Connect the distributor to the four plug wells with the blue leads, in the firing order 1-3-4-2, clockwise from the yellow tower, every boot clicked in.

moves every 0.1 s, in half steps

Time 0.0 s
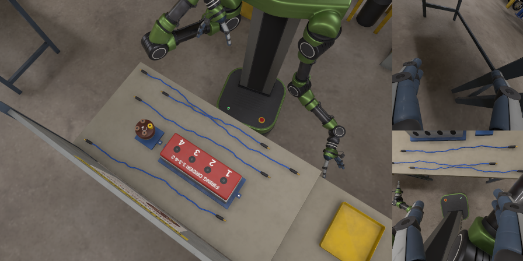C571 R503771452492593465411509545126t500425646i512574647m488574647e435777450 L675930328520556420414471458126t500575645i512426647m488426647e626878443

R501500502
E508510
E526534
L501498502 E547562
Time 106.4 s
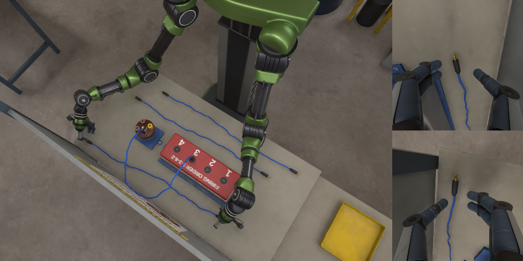C571 R332855370492596473528529591036t500473645i512526647m488526647e417817444 L509856261488599489428484433059t500539645i512462646m488463646e548825361

hold
hold
hold
R501500502t500505500i500495500m500495500 L501500502t500494500i500506500m500506500
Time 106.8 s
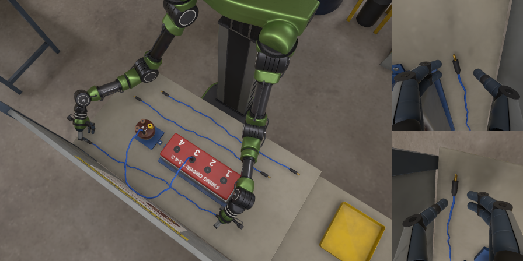C571 R332856370492596473528529592036t500473645i512526647m488526647e417817444 L509856261488599489428484433059t500539645i512462646m488463646e548825361

R500500500502500499500t500508498i500494499m500494499 L500500503502500499500t500488500i500512500m500512500
R500502500503500500500t500503500i500497500m500497500 L498502504t500488500i500512500m500512500
R499504496504500499500t500508498i500494499m500494499 L497504502503500498500i500507500m500507500
R498508494507502500500t500517494i500486496m500486496 L495508503504500495500t500492498i500507499m500507499
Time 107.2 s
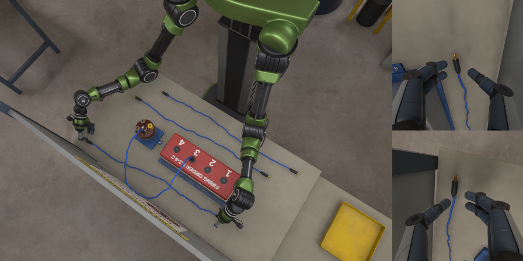C571 R332856369492596474528527592024t500479645i512521646m488521646e416817443 L509856261489599490428485433036t500527645i512474647m488474646e548824360

R497510492509502499500t500503499i500497499m500497499 L493512505505500494500t500498500i500503500m500503500
R494516487513502498500t500493502i500504501m500504501 L489518505507500490500t500492498i500507498m500506498
R491522484516502498500t500489504 L485524506511500487500t500481493i500515495m500515495
R492526481519502496500 L483526507512500486500t500498500i500503500m500503500
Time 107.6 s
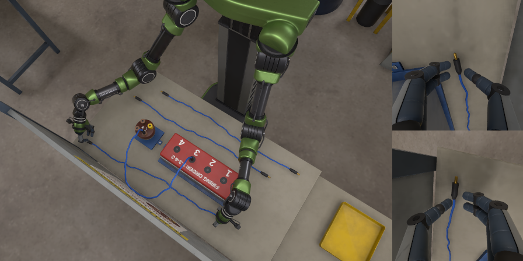C571 R331859368493598481530521593021t500480644i512519646m488519646e414814440 L507859262494600494427491432018t500517643i512482644m488482644e546823359

R492528481520502493500 L483528507512500486500t500492498i500508499m500508499
R491526484520502493500 L487528506511500487500t500511504i500493503m500493503
R494526487517502493500 L489526505509500491500t500508503
R497524492511500495500 L493524505505500494500t500509503m500493502
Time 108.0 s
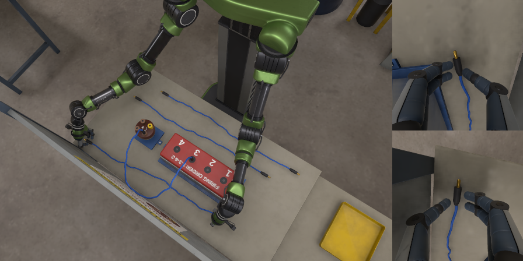C571 R329864365496600492531509594025t500478645i512520646m488520646e409806434 L505864262501600501427501432021t500519644i512482646m488481646e543821356

R500522497508500497500 L496524505
R502516499503500498500 L500520503
R502510499 L501514502i500499500
L501508502
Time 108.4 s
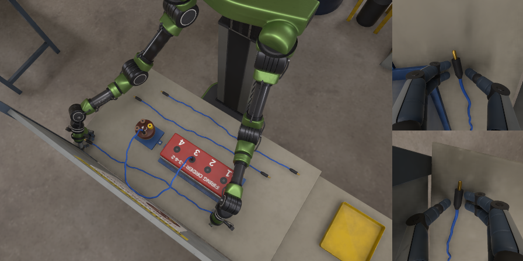C571 R329867364498600495532505595025t500478645i512520646m488520646e407802432 L504868263502600502427503432027t500523645i512479646m488479647e542820356

R502502503
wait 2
Ri500501501
hold
R501500502i500502501
hold
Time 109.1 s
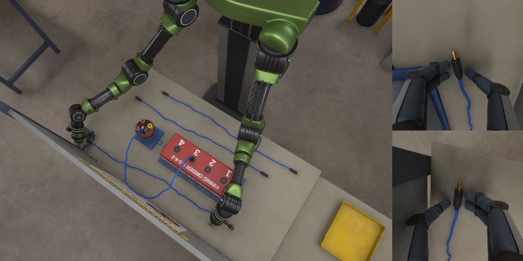C571 R329868364498600495532505595025t500478645i512520646m488520646e407802432 L504868263502600501427502432027t500523645i512478646m488479647e542821356

hold
hold
Rt500505500i500496500m500496500 Lt500496500i500505500m500505500
hold
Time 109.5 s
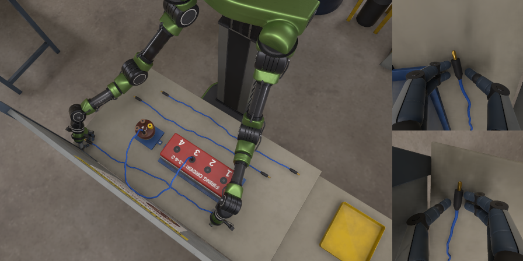C571 R329868364498600495532505595021t500481645i512519646m488519646e407802431 L504868263502600501427502432024t500521645i512480647m488481647e542821356

Rt500505500i500496500 Lt500496500i500505500m500505500
Rt500505500i500496500m500496500 Lt500496500i500505500m500505500
Rt500505500i500496500m500496500 Lt500496500i500505500m500505500
Rt500499500i500501500 Lt500498500i500502500m500505500
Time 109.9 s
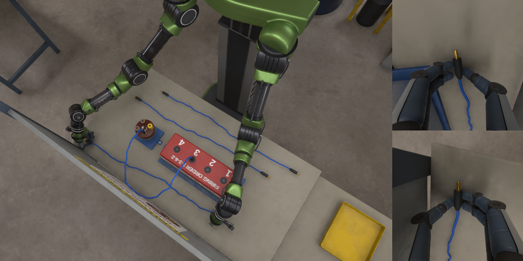C571 R329868364498600495532505595013t500485646i512517647m488514646e407802431 L504868263502600501427502432015t500518645i512484647m488486647e542821356

Rm500496500 Lt500501500i500499500m500505500
Rm500496500 Lm500505500
Rt500502499m500501500 Lm500505500
Rt500515494i500491497m500492496 Lt500499500i500502499m500501499
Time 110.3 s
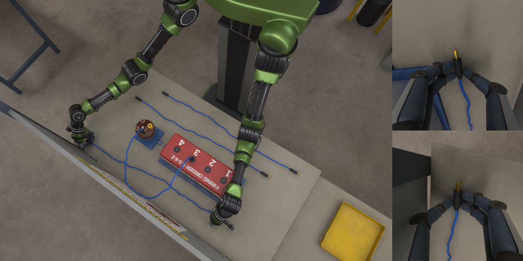C571 R329868364498600495532505595014t500484645i512517646m488513646e407802431 L504868263502600502427503432015t500519645i512483647m488490647e542821356

Rt500526487i500481493m500483492 Lt500487495i500512496m500509496
Rt500531481i500474488m500475487 Lt500475488i500521491m500518490
Rt500529483 Lt500468481i500526487m500525486
Rt500528484 Lt500470483i500524488
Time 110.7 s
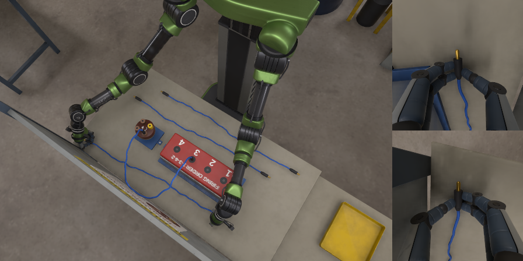C571 R329868364499600495532505595009t500488643i512515645m488513646e407802432 L504868263502600502427503432009t500515643i512487646m488491646e542821356

Rt500527484 Lt500472484m500525486
Li500524488
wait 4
R504494502 L501496502
R504490502t500527485m500474486 L501490502
R507480503498500501500 L501480502500500503500
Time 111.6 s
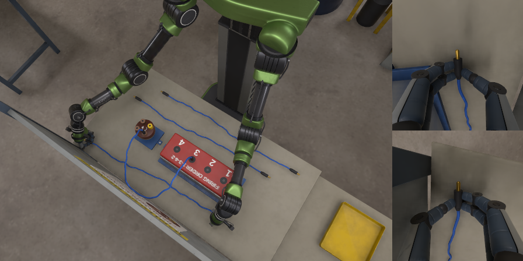C571 R329867364498600495532505595009t500488643i512515645m488513646e407802432 L504868263502600502427503432009t500515643i512487646m488491646e542821356

R512472504496502501500 L503468500496498508500
R522462507493506497500 L507454495492496516500
R531456510490510493500 L514444492486494525500
R543454516486514488500 L520436486478492535500
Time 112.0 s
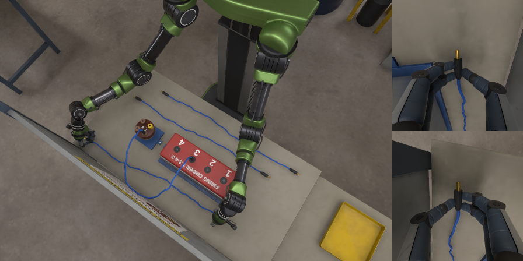C571 R332862365500600491535509593009t500488643i512515645m488513646e410807434 L505860262493600497429492430009t500515643i512487646m488491646e544822358

R554454521482518486500 L526434484471490542500
R562456525480520485500 L530434484467488548500
R566456527478522483500 L532432487465486551500
R570456529478522483500 L533430491467486553500
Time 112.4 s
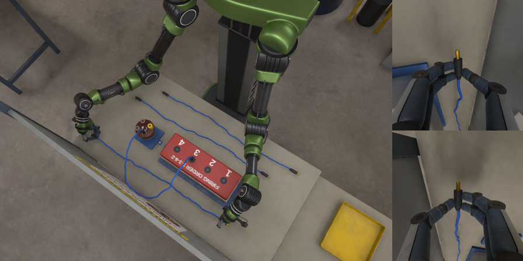C571 R342854368506598479547516587009t500488643i512515645m488513646e418817440 L509849259468592478440462430009t500515643i512487646m488491646e551827365

R572456530476522483500 L532430497467484553500
R575454533476522483500 L530430504465482551500
R578454533474522484500 L529432509464480553500t500473485m500526485
R579452535474522484500t500526486i500475488 L526432516465478554500
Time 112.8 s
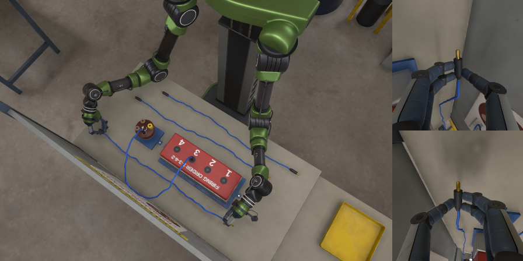C571 R354847373511593464559523577009t500488643i512515645m488513646e427826448 L513838258447573457462434435009t500515643i512487646m488491646e556833375

R583450534474522484500 L522432521468476555500
R586448535474522484500 L520434528470474555500
R588448534473522482500 L517436534472472554500
R590448534473524482500 L514440541478468555500
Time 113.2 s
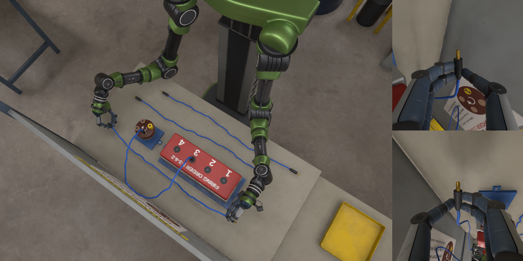C571 R368838378513585449571528565009t500488643i512515645m488512646e439833456 L516826262436545438494417445009t500515643i512487646m488491646e558837388

R592446533472524481500 L509442547483466556500
R596446532471522479500 L503448557493464556500
R598446528469522480500 L499454564502466555500
R601446524468522479500 L494462571509466555500
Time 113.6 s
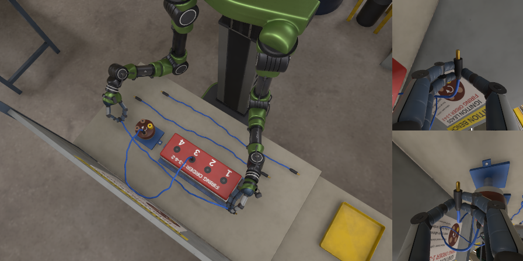C571 R384830382513574434582530549009t500488643i512515645m488512646e453837464 L517817271439523424531419450008t500515643i512487646m488491646e558839403

R602448516468520476500 L490466576514468554500
R600450510469518473500 L488472580521470554500
R599454501469516473500 L486478581527474552500
R595458492469512473500i500475487m500473485 L486488581536478548500
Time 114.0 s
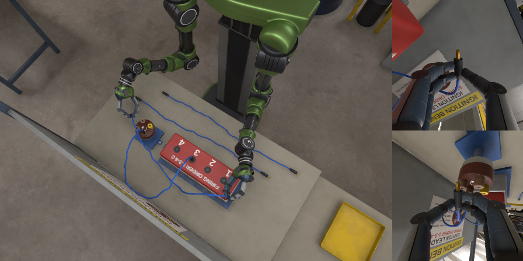C571 R400821383515559420590525535009t500488643i512515645m488512646e467839472 L515813284447516416561439450008t500515643i512487646m488491646e561839416

R591464482469510473500 L485494582544484545500
R585470472470506472500 L483500580551490540500
R577476467473504472500 L483504576551494537500
R563482465475502476500 L484504568545498529500
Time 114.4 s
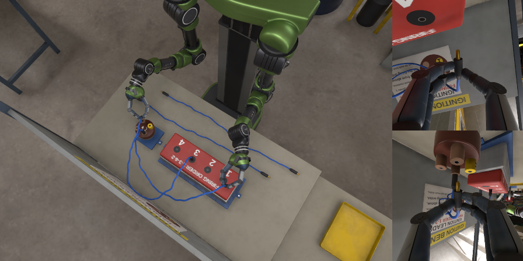C571 R414816378519543412595516528009t500488644i512515645m488512646e477839480 L512813296448526419576470442008t500515643i512487646m488491646e565838421

R551486469481500479500 L487504554539500524500
R535490477485500486500 L491502539528500515500
R522494487 L496502525519500509500
R511496495495500496500 L498500514
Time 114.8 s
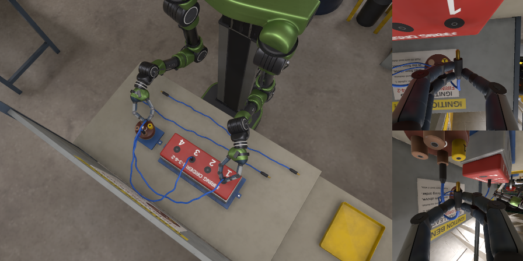C571 R420814374522534408596510526009t500488644i512515645m488512646e479838483 L510814303446534423578486439008t500515643i512487646m488491646e566838421

R506498498
Rt500526487 Lt500473486i500524488m500527484
hold
hold
